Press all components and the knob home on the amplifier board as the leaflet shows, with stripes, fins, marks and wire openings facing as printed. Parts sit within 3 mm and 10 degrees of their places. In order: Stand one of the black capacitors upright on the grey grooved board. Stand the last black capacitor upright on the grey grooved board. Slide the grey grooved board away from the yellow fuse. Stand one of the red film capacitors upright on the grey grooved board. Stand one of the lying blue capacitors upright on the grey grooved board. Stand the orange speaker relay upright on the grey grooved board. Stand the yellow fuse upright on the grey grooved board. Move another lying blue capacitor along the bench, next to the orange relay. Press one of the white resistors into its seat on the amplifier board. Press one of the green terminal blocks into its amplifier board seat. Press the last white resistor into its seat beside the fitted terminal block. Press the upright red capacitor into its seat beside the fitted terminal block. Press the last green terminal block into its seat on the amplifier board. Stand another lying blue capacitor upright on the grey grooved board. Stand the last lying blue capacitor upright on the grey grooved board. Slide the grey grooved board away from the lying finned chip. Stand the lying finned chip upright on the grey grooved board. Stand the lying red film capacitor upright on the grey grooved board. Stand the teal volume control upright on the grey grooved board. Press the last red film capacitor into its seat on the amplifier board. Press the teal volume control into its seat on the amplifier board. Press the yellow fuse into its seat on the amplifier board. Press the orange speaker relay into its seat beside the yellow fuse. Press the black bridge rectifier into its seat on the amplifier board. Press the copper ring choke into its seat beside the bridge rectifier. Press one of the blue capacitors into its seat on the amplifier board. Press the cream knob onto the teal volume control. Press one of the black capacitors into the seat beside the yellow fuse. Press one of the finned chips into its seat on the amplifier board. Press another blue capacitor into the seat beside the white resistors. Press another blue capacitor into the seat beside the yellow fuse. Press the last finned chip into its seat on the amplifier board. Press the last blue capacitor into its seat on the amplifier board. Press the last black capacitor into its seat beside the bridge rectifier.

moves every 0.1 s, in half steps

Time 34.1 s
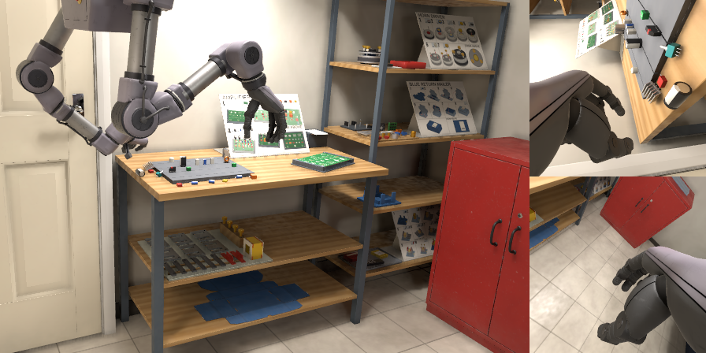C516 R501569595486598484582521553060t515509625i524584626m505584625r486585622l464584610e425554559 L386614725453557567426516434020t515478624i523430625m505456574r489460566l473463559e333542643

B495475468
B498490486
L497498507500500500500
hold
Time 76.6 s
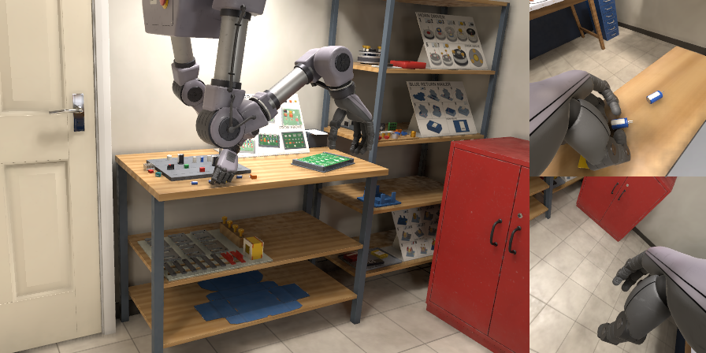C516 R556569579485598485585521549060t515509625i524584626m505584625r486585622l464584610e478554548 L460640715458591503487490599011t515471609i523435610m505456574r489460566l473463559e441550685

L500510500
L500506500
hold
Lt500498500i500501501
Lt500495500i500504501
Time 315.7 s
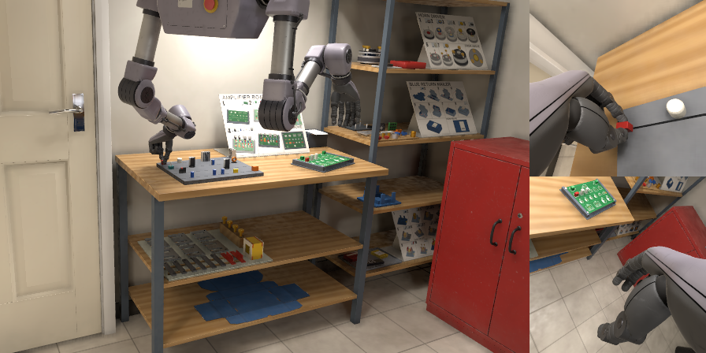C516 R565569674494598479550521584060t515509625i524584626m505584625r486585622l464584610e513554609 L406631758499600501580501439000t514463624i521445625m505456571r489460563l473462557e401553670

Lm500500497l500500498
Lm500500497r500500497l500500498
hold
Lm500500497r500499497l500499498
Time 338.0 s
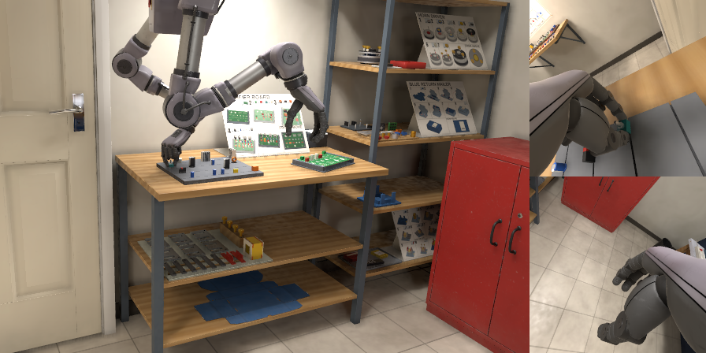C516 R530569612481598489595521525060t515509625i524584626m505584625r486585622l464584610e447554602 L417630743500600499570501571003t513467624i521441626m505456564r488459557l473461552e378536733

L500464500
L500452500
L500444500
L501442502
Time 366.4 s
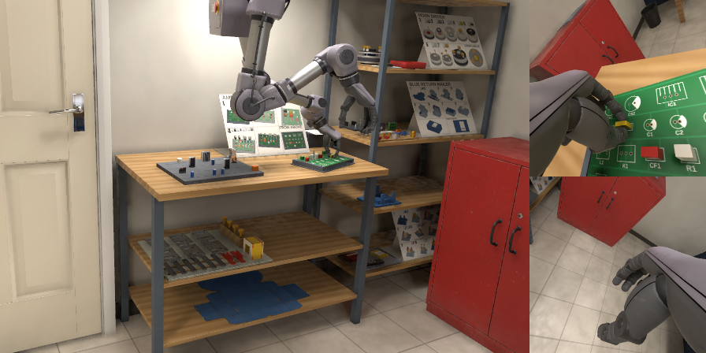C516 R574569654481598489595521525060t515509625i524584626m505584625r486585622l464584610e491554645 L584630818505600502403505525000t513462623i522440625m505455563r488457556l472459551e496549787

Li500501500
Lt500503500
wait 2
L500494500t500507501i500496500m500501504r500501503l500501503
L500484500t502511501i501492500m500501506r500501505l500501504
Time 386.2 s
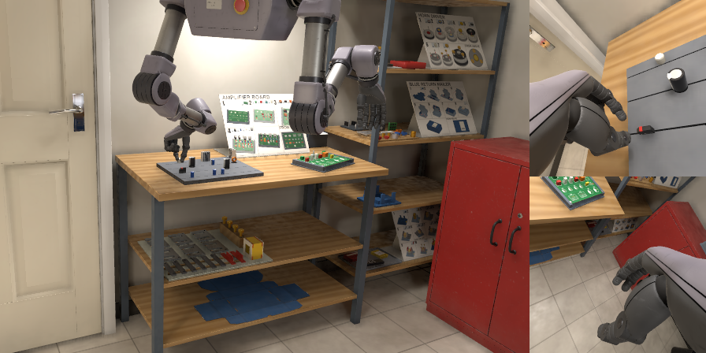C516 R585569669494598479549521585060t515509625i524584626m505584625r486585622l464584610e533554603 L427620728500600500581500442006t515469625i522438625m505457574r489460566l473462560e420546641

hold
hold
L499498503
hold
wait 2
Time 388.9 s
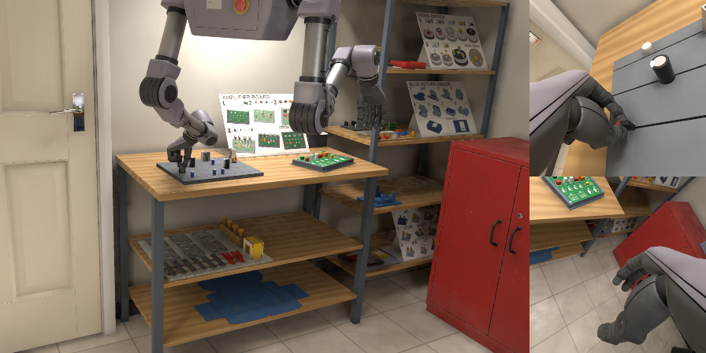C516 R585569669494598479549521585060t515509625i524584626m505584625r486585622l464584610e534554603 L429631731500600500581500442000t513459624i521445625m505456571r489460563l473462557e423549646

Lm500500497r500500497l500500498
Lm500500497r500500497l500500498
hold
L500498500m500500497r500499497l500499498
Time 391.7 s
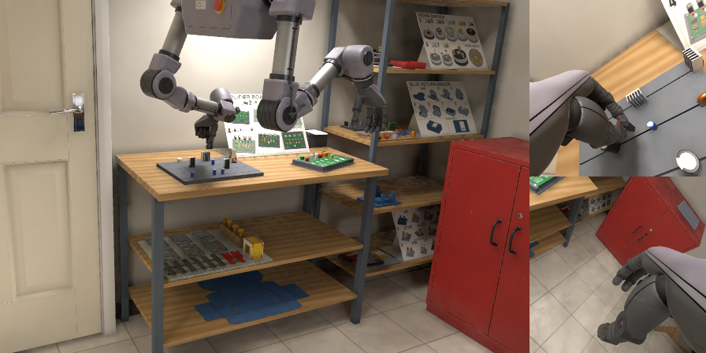C516 R581569655488598483574521564060t515509625i524584626m505584625r486585622l464584610e511554609 L454613764500600500558500418000t513459624i521445625m505455563r488457555l472460551e417547682

B519532418
B520534414
B521534414
B521534415
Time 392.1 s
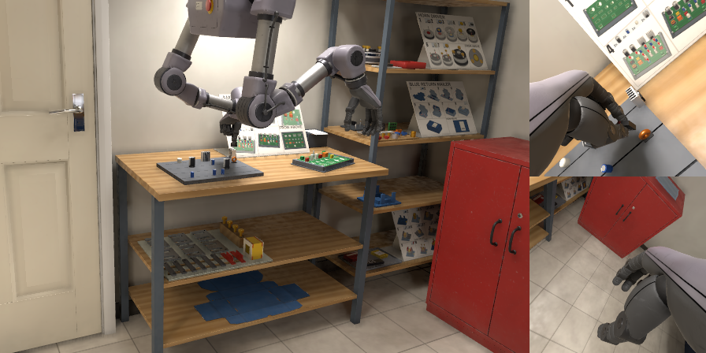C516 R576569646484598486586521547060t515509625i524584626m505584625r486585622l464584610e496554618 L475613780500600500539500408000t515460625i521445625m505455563r488457555l472460550e423547712

B520532418
B519531420
B517529426
B516528430
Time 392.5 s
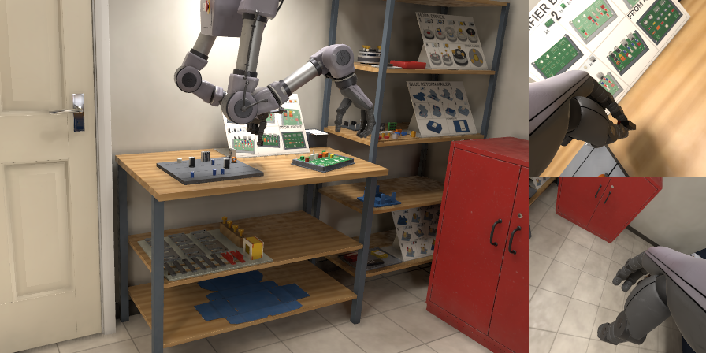C516 R568569638481598490595521523060t515509625i524584626m505584625r486585622l464584610e484554629 L505613793500600500514500401000t515460625i521445625m505455563r488457555l472460551e434547737

B515526437
B513522444
B511519451
B509516459
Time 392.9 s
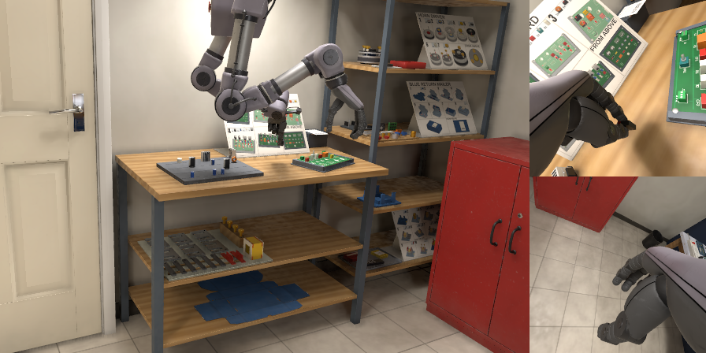C516 R561569633480598493598521506060t515509625i524584626m505584625r486585622l464584610e477554639 L526613798500600500497500400000t515460625i521445625m505455563r488457555l472460550e447547754

B507513469
B504509479
B502505489
hold
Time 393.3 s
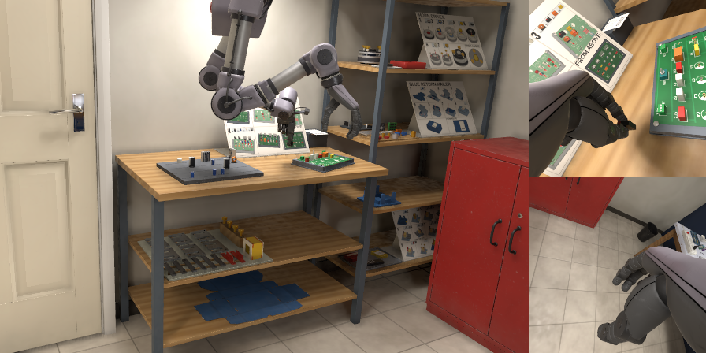C516 R558569632479598495598521500060t515509625i524584626m505584625r486585622l464584610e475554644 L534613798500600500490500401000t515460625i521445625m505455563r488457555l472460551e452547761

hold
hold
hold
hold
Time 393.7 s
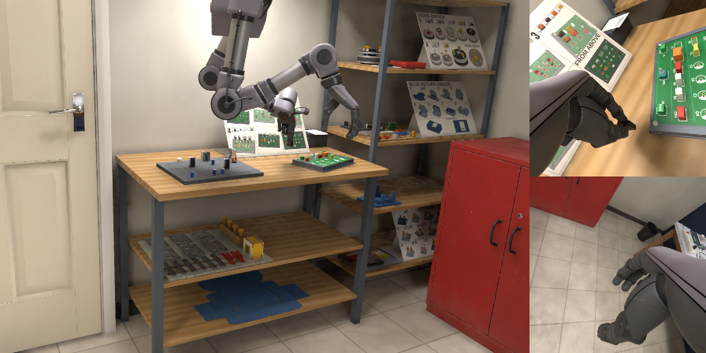C516 R558569632479598495598521500060t515509625i524584626m505584625r486585622l464584610e475554644 L534613798500600500490500401000t515460625i521445625m505455563r488457555l472460551e452547761

L511496498493514504500
L524492497486530511500
L538494501479546515500
L549502501474560518500
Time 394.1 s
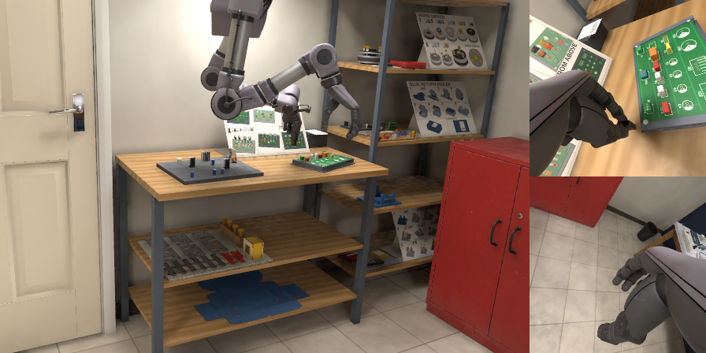C516 R558569632479598495598521500060t515509625i524584626m505584625r486585622l464584610e475554644 L539613798491599490466487407000t515460625i521445625m505455563r488457555l472460550e454547766

L560506504470576516500
L569504510469586511500
L578502521473592502500
L586500530477592493500
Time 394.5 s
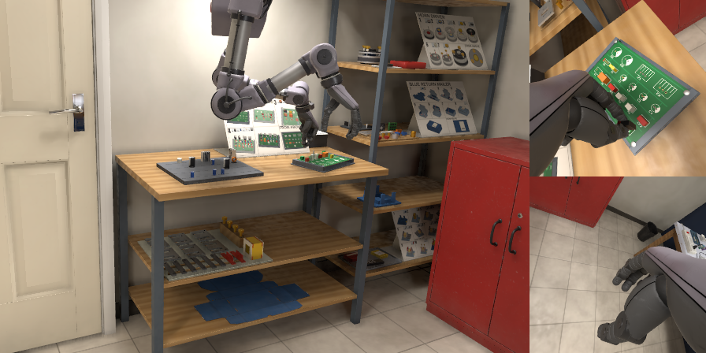C516 R558569632479598495598521500060t515509625i524584626m505584625r486585622l464584610e475554644 L553614800475595482420469448000t515460625i521445625m505455563r488457555l472460550e463547787

L589496540483586482500
L595494550486580473500
L600494562495570464500
L603494571500564458500
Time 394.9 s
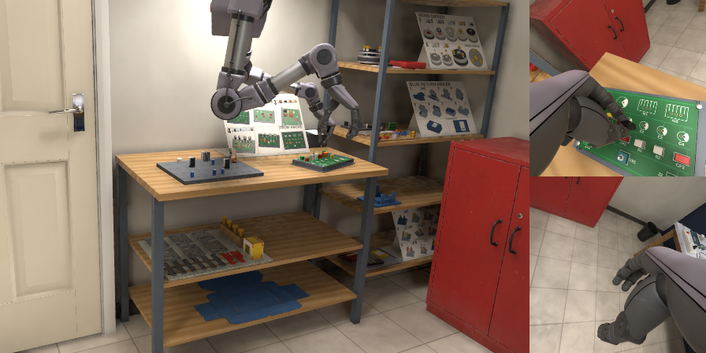C516 R558569632479598495598521500060t515509625i524584626m505584625r486585622l464584610e475554644 L573613812485598487401485501000t515460625i521445625m505455563r488457555l472460550e477541806

L594494572507550456500
L578498565510536462500
L555510549509522472500
L534520529506510483500
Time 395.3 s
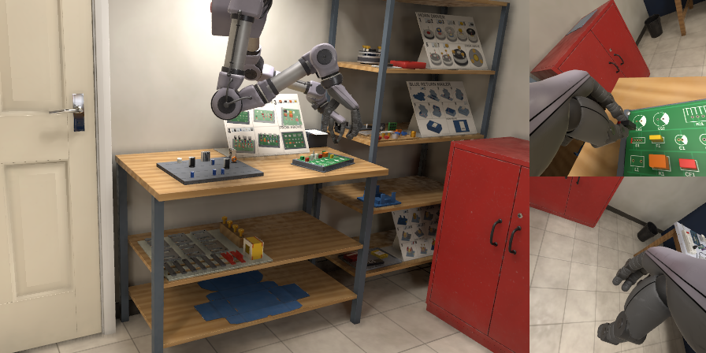C516 R558569632479598495598521500060t515509625i524584626m505584625r486585622l464584610e475554644 L589613824506600494403507525000t515460625i521445625m505455563r488457555l472460550e489538812

L515524514503504489500
L505520504
L500512500
hold
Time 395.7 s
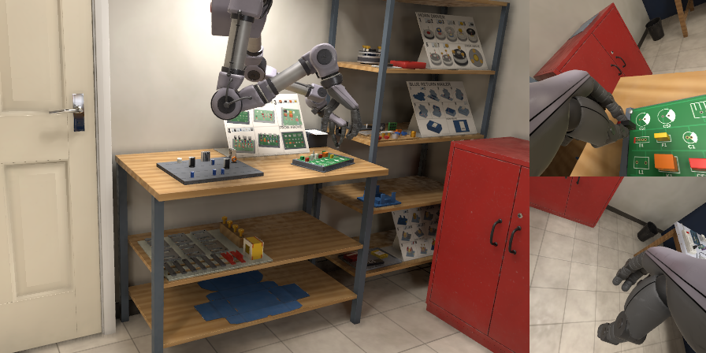C516 R558569632479598495598521500060t515509625i524584626m505584625r486585622l464584610e475554644 L590617825509599495404510526000t515460625i521445625m505455563r488457555l472460550e493539810

hold
Lt506478491
L498502501501500502500
L500510500507502508500
L502518499512502512500
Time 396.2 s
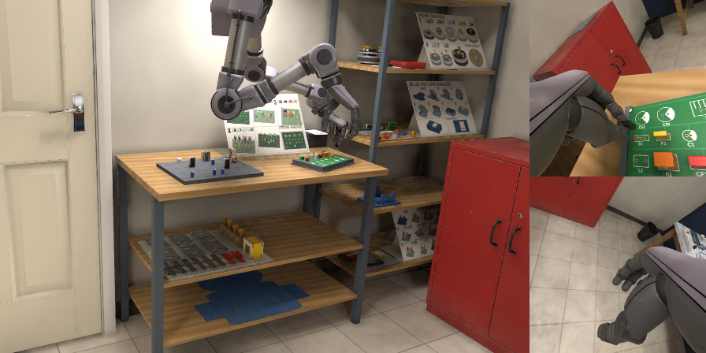C516 R558569632479598495598521500060t515509625i524584626m505584625r486585622l464584610e475554644 L590618825507600497404508526000t515460625i521445625m505455563r488457555l472460550e493540809

L503526498510502508500
L500532500
L499530503
L500528500
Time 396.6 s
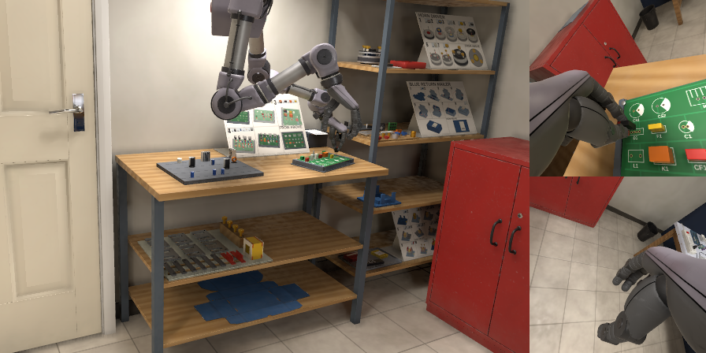C516 R558569632479598494598521500060t515509625i524584626m505584625r486585622l464584610e475554644 L590624825503600501404503527000t515460625i521445625m505455563r488457555l472460550e498542805

L502520499
L500510500
L498506501
hold
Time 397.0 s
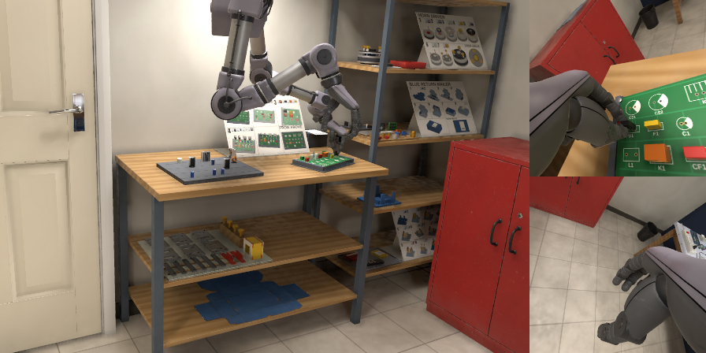C516 R558569632479598495598521500060t515509625i524584626m505584625r486585622l464584610e475554644 L590627825503600501404503527000t515460625i521445625m505455563r488457555l472460550e499543804

L500504500
L500504500
L498506501
L497508499
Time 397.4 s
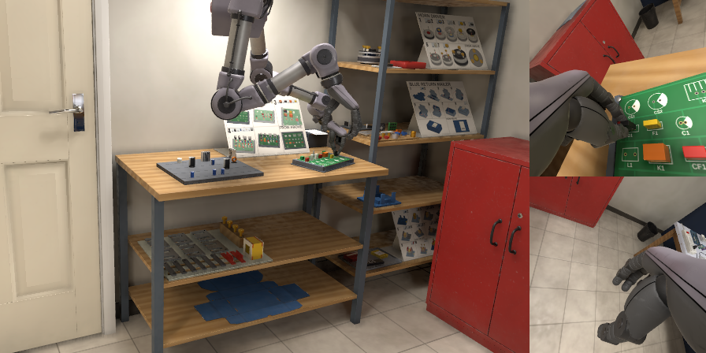C516 R558569632479598495598521500060t515509625i524584626m505584625r486585622l464584610e475554644 L590627825503600501404503527000t515460625i521446625m505455563r488457555l472460550e500543804

L497508499
L496508498
L496508498
hold
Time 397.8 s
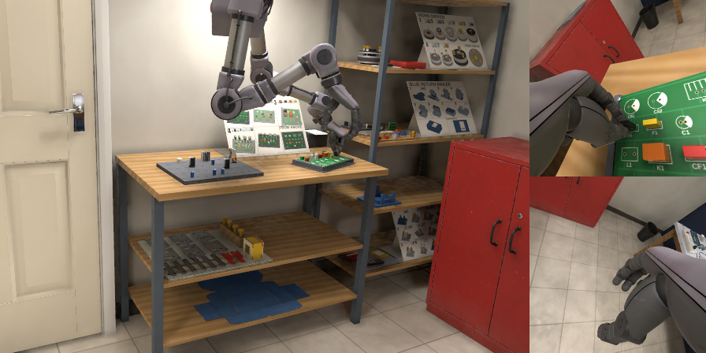C516 R559569632479598495598521500060t515509625i524584626m505584625r486585622l464584610e475554644 L590628825504600501404503527000t515460625i521446625m505455563r488457555l472460550e500543804

hold
L495510499t506475489i498522489
L493512497t507474488
L493514497
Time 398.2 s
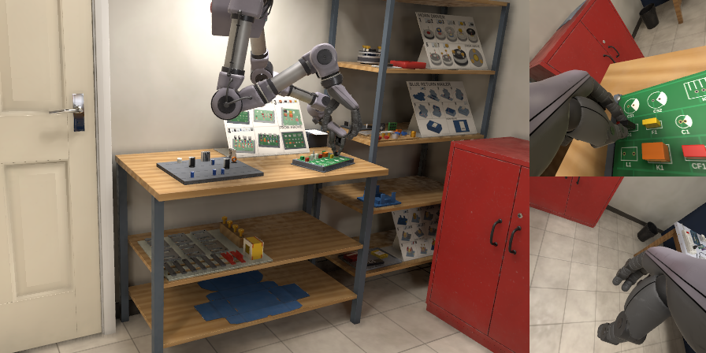C516 R559569632479598495598521500060t515509625i524584626m505584625r486585622l464584610e475554644 L590628825504600501404503527000t514459625i521446625m505455563r488457555l472460550e500543803

L492516495i498523488
L491518496
L491516496
hold
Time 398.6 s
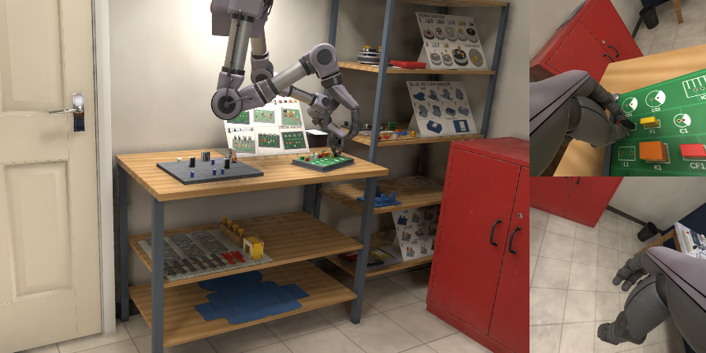C516 R559569632479598495598521500060t515509625i524584626m505584625r486585622l464584610e475554644 L590629825504600501404504527000t514459624i521445625m505455563r488457555l472460550e500543803

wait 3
L496506498
L500500500t506481493i499518492
L500500500t502494498i499506498
Lt500500499i500499500
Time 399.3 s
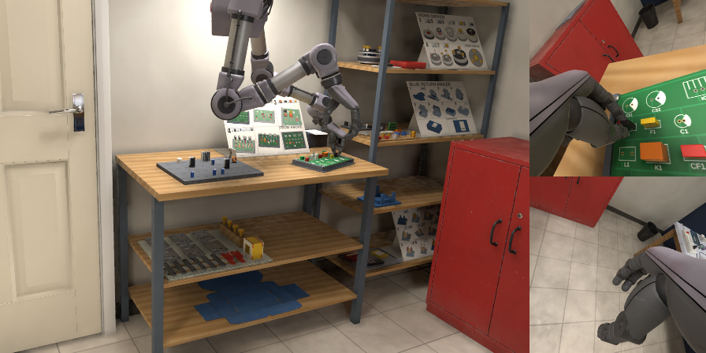C516 R558569632479598495598521500060t515509625i524584626m505584625r486585622l464584610e475554644 L590629825503600501404503527000t514460625i521445625m505455563r488457555l472460550e501543803

Lt500500499
Li500499500
Lt501500500
Lt500503500i500498499
Lt501507500i501495499m500501503r500501503l500501502
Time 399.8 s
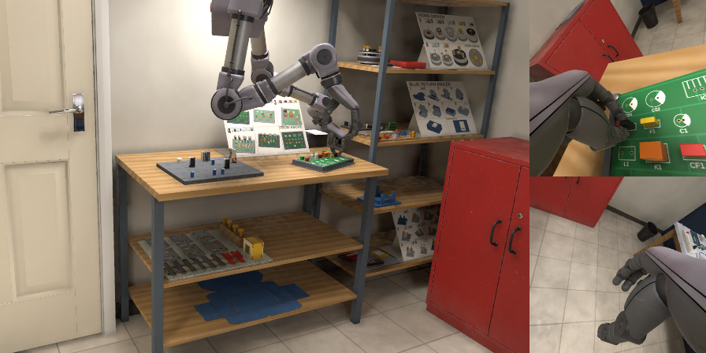C516 R558569632479598495598521500060t515509625i524584626m505584625r486585622l464584610e475554644 L590629825503600501404503527000t514463624i521442625m505455563r488457555l472460551e501543803

Lm500500506r500501505l501502505
Lt501504500i500497500m500500506r500501505l501502506
Li500501501m500500506r500501506l500502505
Lm500501505r500501505l500501504
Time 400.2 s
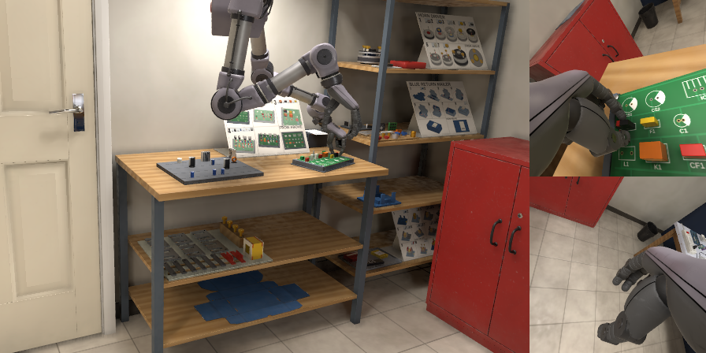C516 R558569632479598495598521500060t515509625i524584626m505584625r486585622l464584610e475554644 L590629825503600501404503527006t515468624i522438625m505456570r489459561l473462557e501543803

Lr500501504
Lm500500502
Lr500500501l500500501
L500498500t500502500i500498500r500500501
L500492500
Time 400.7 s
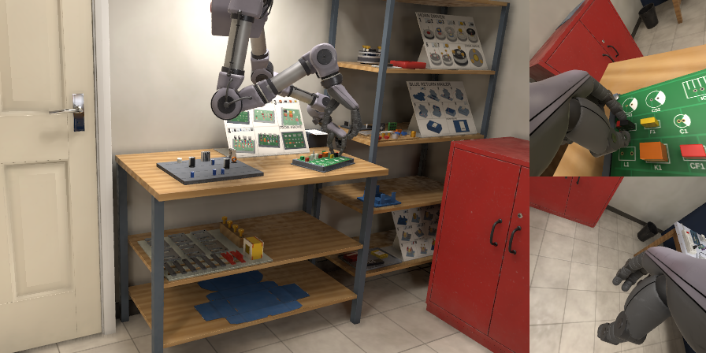C516 R558569632479598495598521500060t515509625i524584626m505584625r486585622l464584610e475554644 L590629825503600501404503527006t515469624i522439626m505456574r489460566l473463559e501543803

L500484500
L500472500
L500462500
L500456500
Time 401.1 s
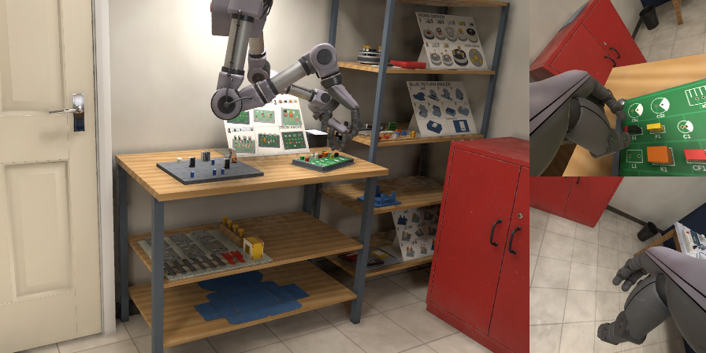C516 R558569632479598495598521500060t515509625i524584626m505584625r486585622l464584610e475554644 L590623825503600501404503527008t515470624i522438626m505456574r489460566l473463560e497543805

L498456501
L499450498
L496442498499498503500
L483458487494492510500
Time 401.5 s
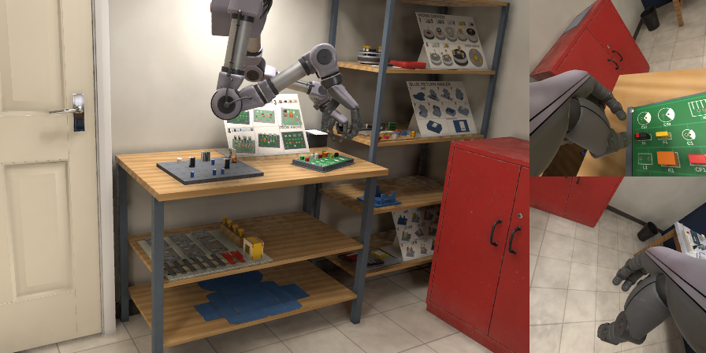C516 R558569632479598495598521500060t515509625i524584626m505584625r486585622l464584610e475554644 L589611825502600501404502526008t515470624i522438626m505456574r489460566l473463560e492540810

L467480476489486516500
L451500464486480523500
L438510458484476528500
L425516449484470533500
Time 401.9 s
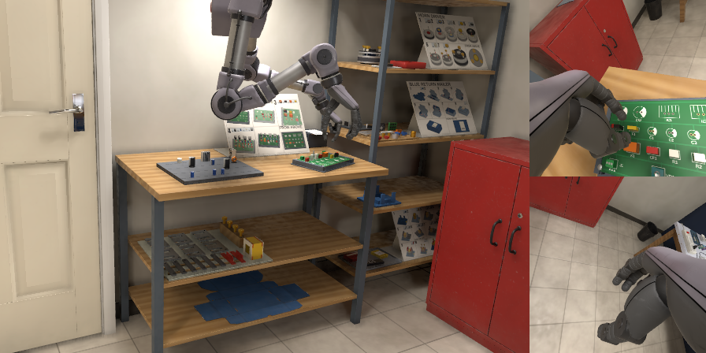C516 R558569632479598495598521500060t515509625i524584626m505584625r486585622l464584610e475554644 L577611816485598489402487511008t515470624i522438626m505456574r489460566l473463560e485539811

L414520442485462537500
L400522438486452543500
L387522435487442549500
L381518436493434551500
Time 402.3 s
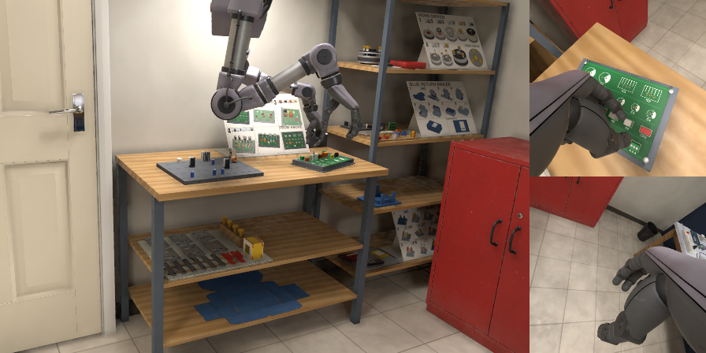C516 R558569632479598495598521500060t515509625i524584626m505584625r486585622l464584610e475554644 L555615802464588470412457479008t515470624i522437626m505456574r489460566l473463560e474541805

L376516436500428551500
L378514444505426548500
L379512449512424547500
L383508456520424542500
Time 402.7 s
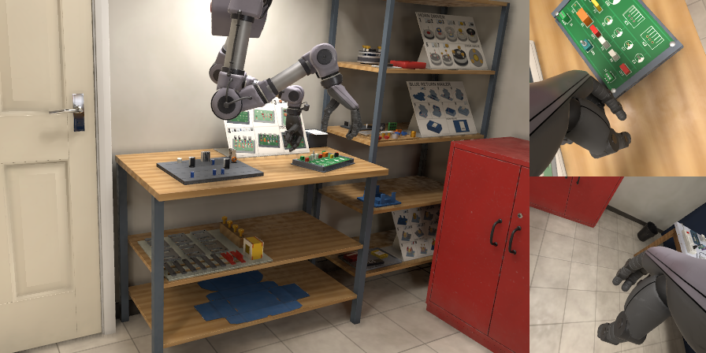C516 R558569632479598495598521500060t515509625i524584626m505584625r486585622l464584610e475554644 L530617790458577452453436439008t515470624i522437626m505456574r489460566l473463560e460543793

L389506462525426539500
L388504469531424537500
L392502476537424534500
L396498478543426530500
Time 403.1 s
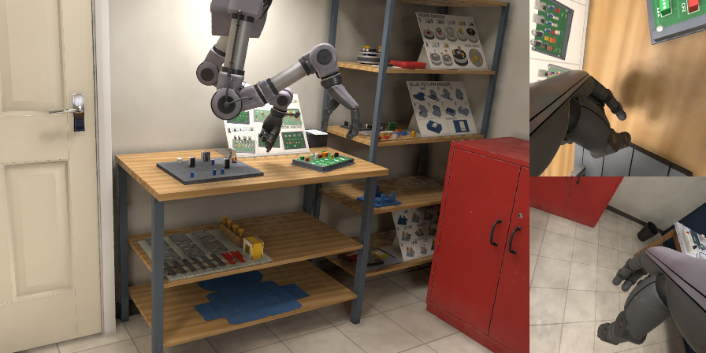C516 R558569632479598495598521500060t515509625i524584626m505584625r486585622l464584610e475554644 L508618783467580449510450414008t515470624i522437626m505456574r489460566l473463560e449543777

L398496481546428526500
L406494486548434522500
L413492491550440521500
L425490491545448517500
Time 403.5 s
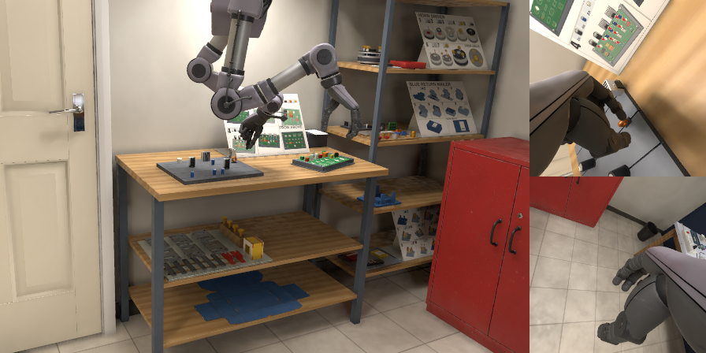C516 R558569632479598495598521500060t515509625i524584626m505584625r486585622l464584610e475554644 L491617781474589463552480417008t515470624i522437626m505456574r489460566l473463560e441540761

L436492494540456513500
L445494498537464511500
L456498496531472509500
L470508497523480507500
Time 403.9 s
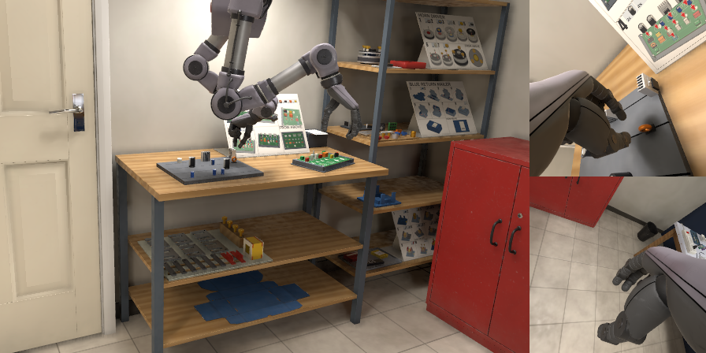C516 R558569632479598495598521500060t515509625i524584626m505584625r486585622l464584610e475554644 L479615781474595480573505432008t515470624i522437626m505456574r489460566l473463560e438538754

L481516500514488503500
L491520501
L498518501503498501500
L502512499
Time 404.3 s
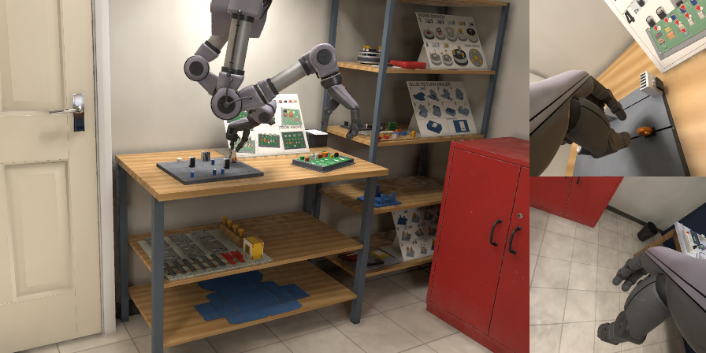C516 R558569632479598495598521500060t515509625i524584626m505584625r486585622l464584610e475554644 L476619781474595485577511437008t515470624i522437626m505456574r489460566l473463560e439539753

hold
hold
hold
hold
L498522504498502501500
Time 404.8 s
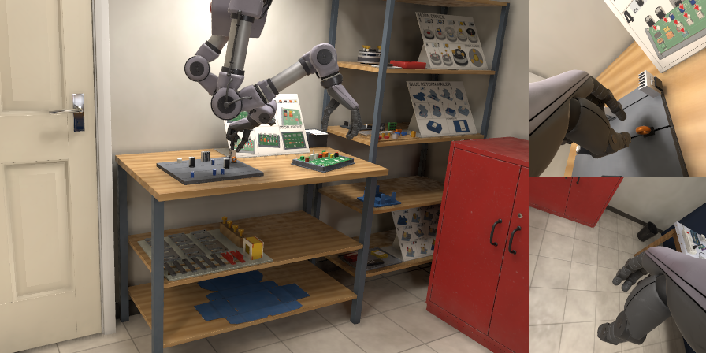C516 R558569632479598495598521500060t515509625i524584626m505584625r486585622l464584610e475554644 L477620780474595485577511437008t515470624i522437626m505456574r489460566l473463560e440539753

L496544505
L496546505497502499500
L498536501499502498500
L498524501
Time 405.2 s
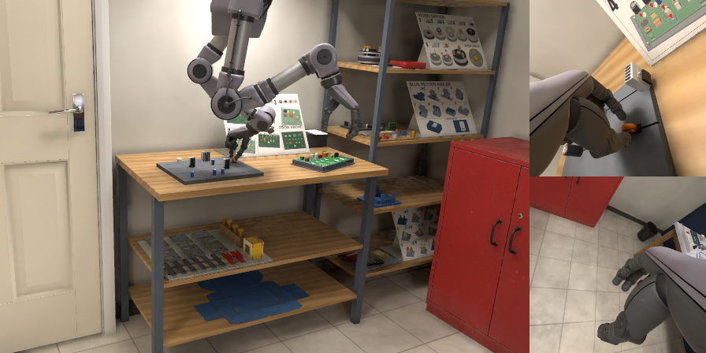C516 R558569632479598495598521500060t515509625i524584626m505584625r486585622l464584610e475554644 L476629781473595484576511436008t515470624i522437626m505456574r489460566l473463560e442541754

L500518500
L500510500
L500506500
hold
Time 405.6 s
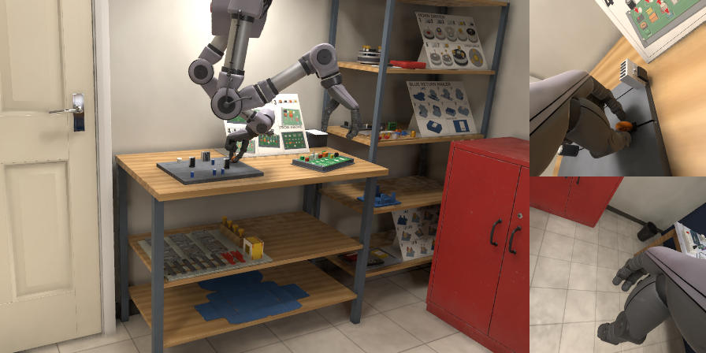C516 R558569632479598495598521500060t515509625i524584626m505584625r486585622l464584610e475554644 L476631781473595484576511436008t515470624i522437626m505456574r489460566l473463560e443541754

hold
Lt500499500i500502500
Lt500496500i499506500
hold
Lt500496500i499506499
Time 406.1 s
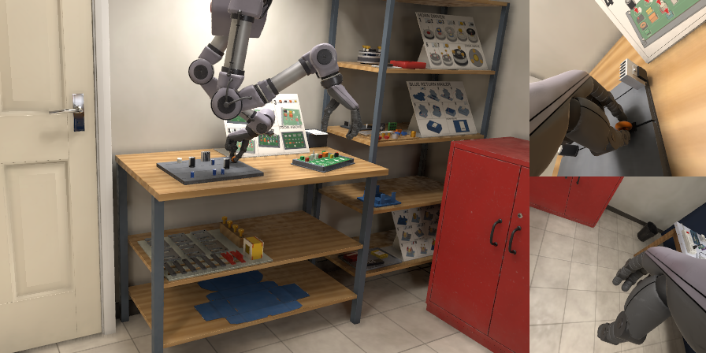C516 R558569632479598495598521500060t515509625i524584626m505584625r486585622l464584610e475554644 L476631781474595484576511436002t515466624i521443626m505456574r489460566l473463560e443541754

Lt500496500i499506499
Li500505500
Lt500501500i500501500
Lt501493498i499507497m500500499r500500499l500500499
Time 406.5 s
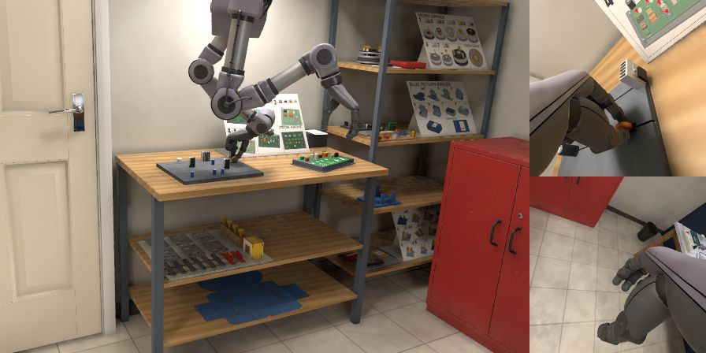C516 R558569632479598495598521500060t515509625i524584626m505584625r486585622l464584610e475554644 L476630781474595484576511436000t515465624i521446626m505456574r489460566l473463560e443541754

Lt502485495i499514493m500500497r500500497l500500497
Lt503480492i499517491
Lm500500497r500500497l500500497
Li498518491m500500497r500500497l500500498
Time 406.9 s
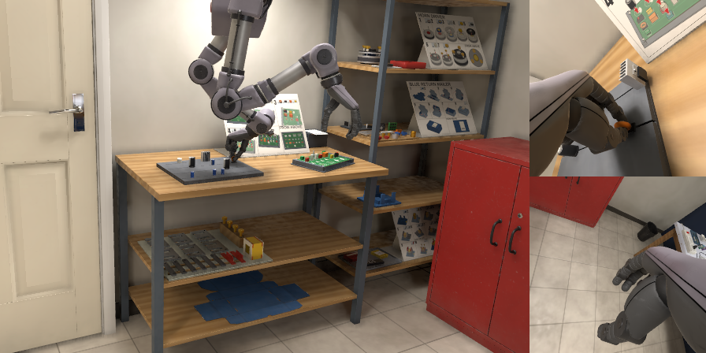C516 R558569632479598495598521500060t515509625i524584626m505584625r486585622l464584610e475554644 L476631781473595484576511436000t514462623i521447625m505456571r489460563l473463556e443541754

Lt504483494m500500497l500500498
Lm500500497r500500497l500500498
hold
Lm500500497r500499497l500499498
hold
Lm500500497r500499498l500499498
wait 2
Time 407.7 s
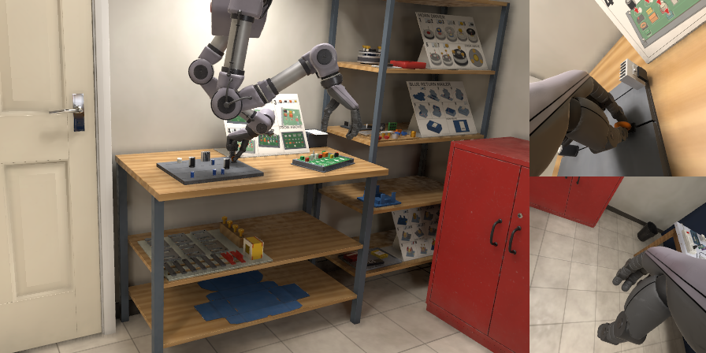C516 R558569632479598495598521500060t515509625i524584626m505584625r486585622l464584610e475554644 L476631781473595484576511436000t514462623i521447625m505456564r488459557l473461552e443541754

L501494497m500499499r500499499l500499499
L501486497
L500478500
L500472500
